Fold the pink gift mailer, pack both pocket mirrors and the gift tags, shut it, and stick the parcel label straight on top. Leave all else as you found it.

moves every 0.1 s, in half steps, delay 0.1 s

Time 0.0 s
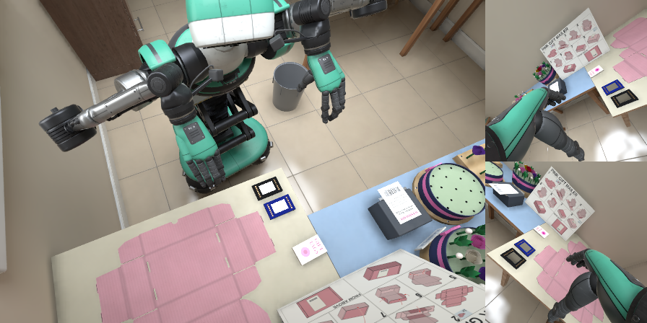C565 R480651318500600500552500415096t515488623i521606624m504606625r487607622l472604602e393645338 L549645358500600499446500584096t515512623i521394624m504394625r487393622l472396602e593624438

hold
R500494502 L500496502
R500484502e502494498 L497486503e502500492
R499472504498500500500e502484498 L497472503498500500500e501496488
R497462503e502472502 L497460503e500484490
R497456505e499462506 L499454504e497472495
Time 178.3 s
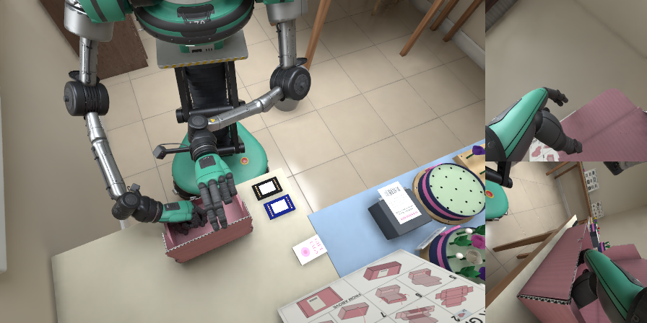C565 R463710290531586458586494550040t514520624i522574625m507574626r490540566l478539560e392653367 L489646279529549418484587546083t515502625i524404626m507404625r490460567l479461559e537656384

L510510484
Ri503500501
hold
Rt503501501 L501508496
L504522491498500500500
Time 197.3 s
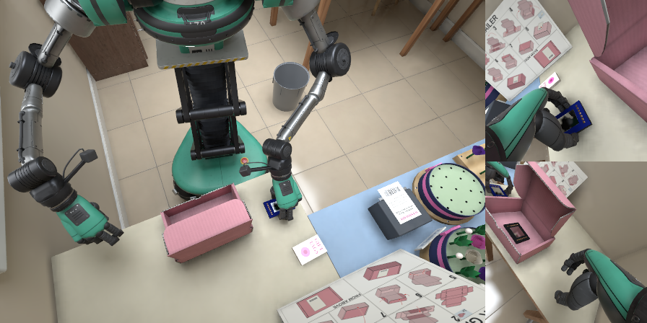C565 R415677283500600500569500427040t516519625i524574625m507574626r490540566l478539560e364638375 L531710306500600500463500593050t515487624i523422625m506422625r490460563l479461557e568651402

L502492500m500511498r500500497l500500498
L502482500i499512498r500500497l500500498
L500472500r500500497l500500498
L500468500
L500458500i499511498r500499497l500499498
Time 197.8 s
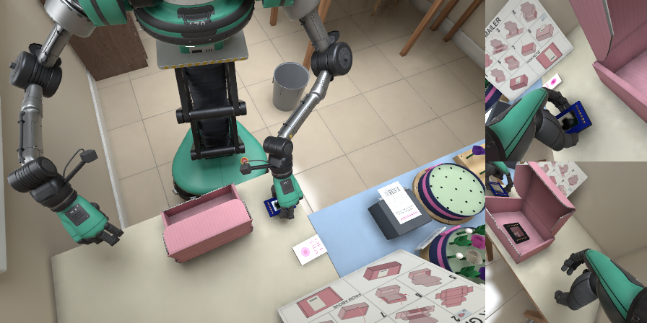C565 R415677283500600500569500427040t516519625i524574625m507574626r490540566l478539560e364638375 L532705306500600500463500593050t515487625i523423625m506423625r490460559l479461554e569650402

L500454500
L500468500
L500488500t502478496r499499499l500499499
hold
hold
L492456508r500498499l500499499
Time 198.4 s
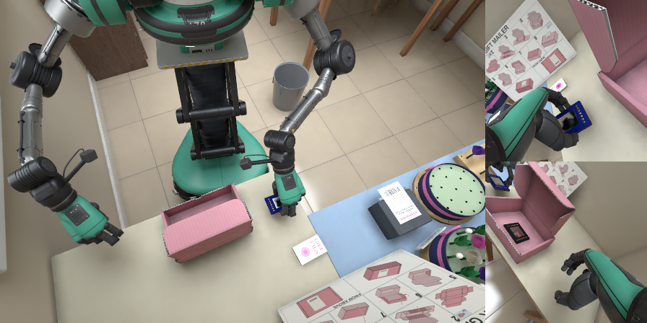C565 R415677283500600500569500427040t516519625i524574625m507574626r490540566l478539560e364638375 L532699306500600500463500593050t515487624i523423625m506423625r490458557l478459552e570648401

L479418520e514484491
L454422541e508490494
L431454560
L414480571502498500500
L409492568
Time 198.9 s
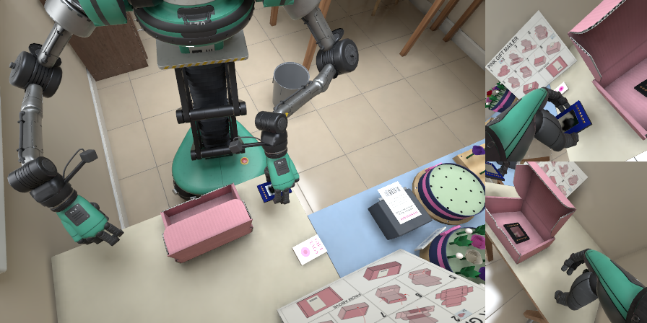C565 R415677283500600500569500427040t516519625i524574625m507574626r490540566l478539560e364638375 L521685316500600499462501593050t515487624i523423625m506423625r490457556l478458551e570649401

L404498542
L401500513
L404500482e424520448
L408500463e421510441
L412498452500498500500e419502443
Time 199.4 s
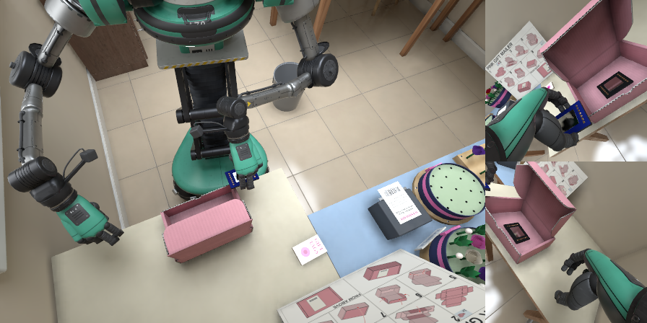C565 R415677283500600500569500427040t516519625i524574625m507574626r490540566l478539560e364638375 L496685320500600500461500592050t515487624i523423625m506423625r490457556l478458551e553655391

L414500452e418498447
L414500452
L419502451
L432510446
L452522440
